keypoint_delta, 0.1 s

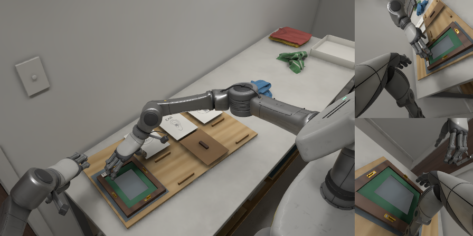R -202 857 716, -12 99 10, -77 -2 -64, 104, tips 7 -25 126, 25 127 126, 6 127 127, -12 127 122. L -366 760 572, -34 90 28, -48 9 -87, 104, tips 7 26 126, 25 -129 125, 7 -129 125, -11 -129 121. Base. Camera 1677, -2 65 76, 100 2 0

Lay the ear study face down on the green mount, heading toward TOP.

R533489538494498506494497506t500500500i500500500m500500500r500500500 L501500501499499499499500499t500500500i500500499m500500500r500500501 B500500500
